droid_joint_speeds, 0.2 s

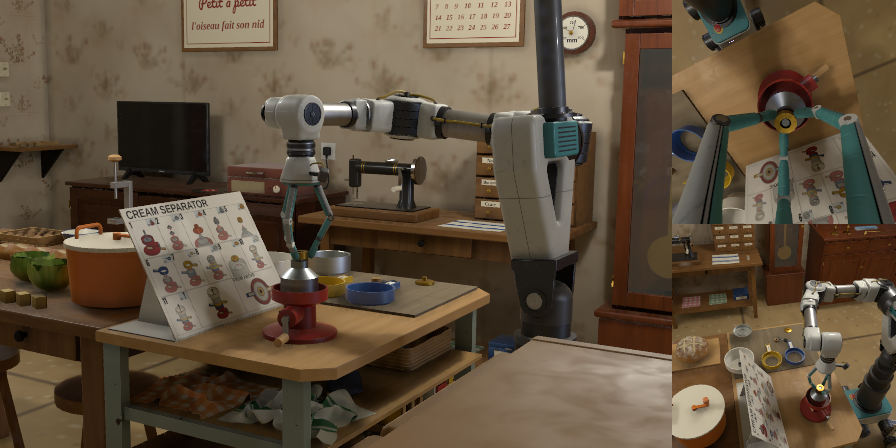R joints 101 3 -90 80 -84 92 -142, 482 162 178, 0 0 -100, 78 62 0, 32, tips 0 -19 200, 21 12 199, -21 12 199. Torso joints 288. Base. Camera -628 1770 526, 53 -83 -14, -84 -54 1

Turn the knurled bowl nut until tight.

[0.02, 0.01, -0.03, 0.00, 0.04, -0.05, 1.91, 0.92, 0.000, 0.031, -0.016, -0.061, -0.035, -0.020, 0.060, -0.033, -0.019, 0.000, 0.000, 0.000, 0.00]
